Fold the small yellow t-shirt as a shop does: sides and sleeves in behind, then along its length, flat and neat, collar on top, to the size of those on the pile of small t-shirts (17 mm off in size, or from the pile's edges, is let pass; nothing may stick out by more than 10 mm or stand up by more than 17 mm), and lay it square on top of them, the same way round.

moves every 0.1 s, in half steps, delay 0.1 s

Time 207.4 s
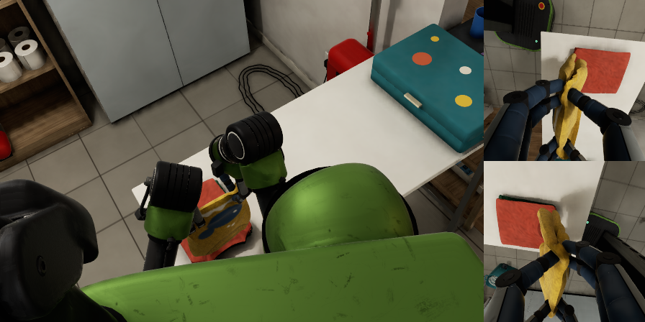C554 R472715380498600495573498432001t500487644i512505647m488505647e504720314 L448714365505600501448502586002t500511644i512492646m488493647e423714291

hold
hold
hold
hold
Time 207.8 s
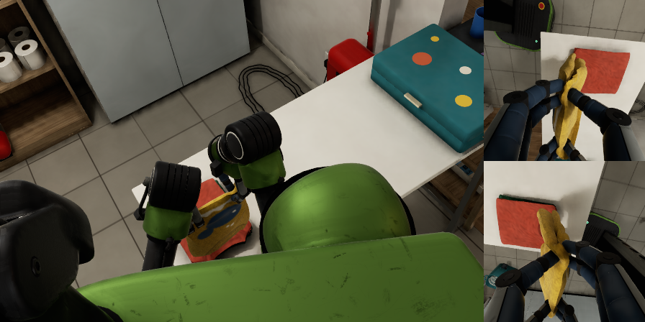C554 R472714380498600495573498432001t500487644i512505647m488505647e504720314 L448714365505600501448502586002t500511644i512492646m488493647e423714291

hold
hold
hold
hold
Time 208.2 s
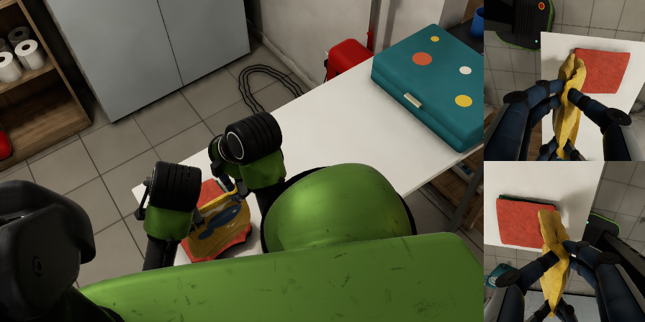C554 R472714380498600495573498432001t500487644i512505647m488505647e504720314 L448714365505600501448502586002t500511644i512492646m488493647e423714291

hold
hold
hold
hold
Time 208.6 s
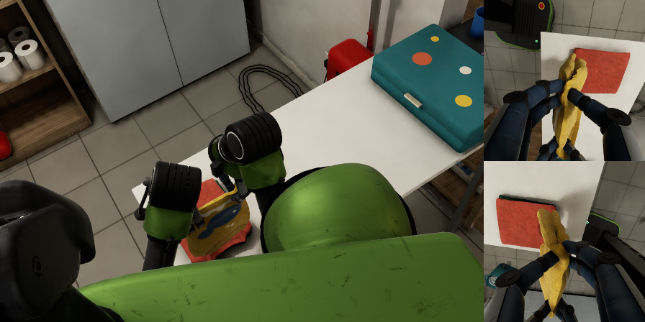C554 R472714380498600495573498432001t500487644i512505647m488505647e504720314 L448714365505600501448502586002t500511644i512492646m488493647e423714291

hold
hold
hold
hold
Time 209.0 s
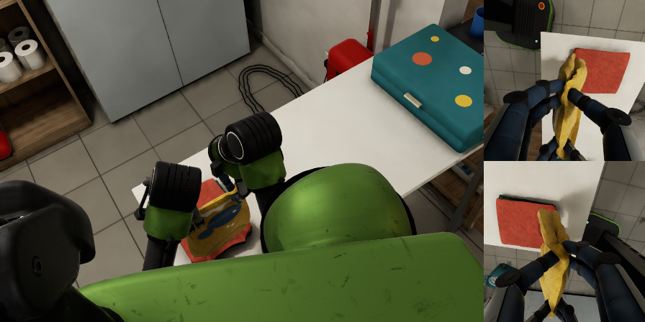C554 R472714380498600495573498432001t500487644i512505647m488505647e504720314 L448714365505600501448502586002t500511644i512492646m488493647e423714291

hold
hold
hold
hold
R504498493 L502500492
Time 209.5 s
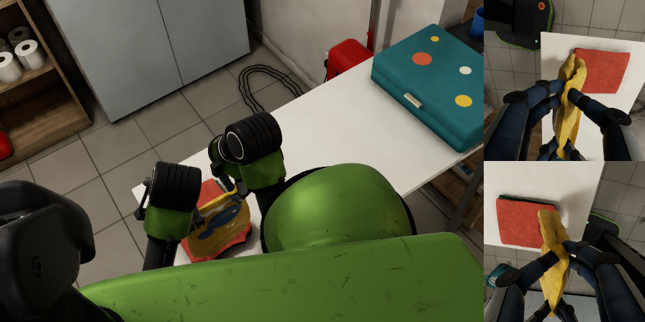C554 R472714380498600495573498432001t500487644i512505647m488505647e504720314 L448714365505600501448502586002t500511644i512492646m488493647e423714291

R507500485 L507500485
R510500482 L510500482
R510502480 L510500480
R510502482498500500500 L510502480498500500500
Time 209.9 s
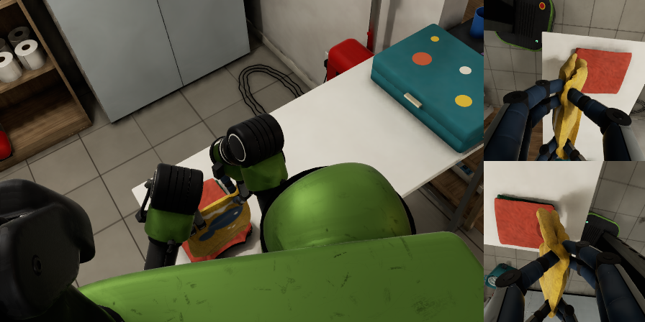C554 R473715379498600495573498432001t500487644i512505647m488505647e505721312 L449715364505600501448502586002t500511644i512492646m488493647e423715291

R508502481 L508504481
R508504481 L508504483
R508504483 L508504483
R510504484 L508504481
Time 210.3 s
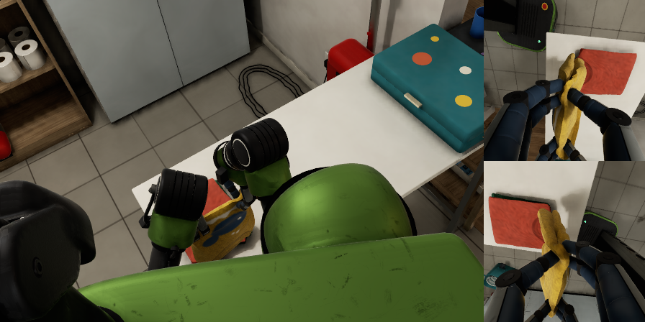C554 R474715376498600494574498432001t500487644i512505647m488505647e506721310 L451715361505600500448502586002t500511644i512492646m488493647e424715289

R510504484 L508504481
R510506484 L508506483
R508506483498500498500 L507506485498500500500
R508508483 L507508485
